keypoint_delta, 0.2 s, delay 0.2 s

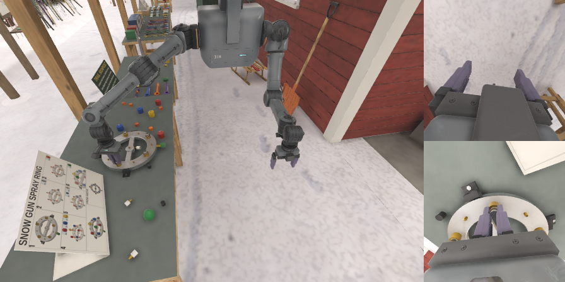R -518 770 679, 0 100 0, -100 0 5, 15. L 332 785 643, 0 100 0, -100 0 -8, 94. Base. Camera 832, -2 69 73, 100 3 0

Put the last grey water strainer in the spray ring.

R500501500525500499475500501 L500500500
